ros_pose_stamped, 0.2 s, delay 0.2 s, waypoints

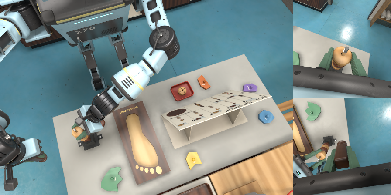R 617 -325 339, -1 0 -100, 8 -100 0, 25. L 541 -209 210, 13 -75 -64, -99 -17 0, 42. Base. Camera 804 3 1052, -35 12 -93, 34 94 0
right_pose: {position: {x: 0.6166, y: -0.3252, z: 0.3388}, orientation: {x: 0.999, y: 0.038, z: -0.003, w: 0.001}}
right_gripper: {position: 0.0252}
left_pose: {position: {x: 0.5408, y: -0.2089, z: 0.2097}, orientation: {x: 0.692, y: -0.586, z: 0.322, w: 0.272}}
left_gripper: {position: 0.0422}
base: {forward: 0.0000, left: 0.0000, turn_left: 0.000}

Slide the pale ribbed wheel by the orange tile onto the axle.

right_pose: {position: {x: 0.6165, y: -0.3250, z: 0.3387}, orientation: {x: 0.999, y: 0.039, z: -0.002, w: 0.002}}
right_gripper: {position: 0.0152}
left_pose: {position: {x: 0.5406, y: -0.2081, z: 0.1976}, orientation: {x: 0.693, y: -0.585, z: 0.322, w: 0.272}}
left_gripper: {position: 0.0662}
base: {forward: -0.0003, left: 0.0003, turn_left: 0.000}
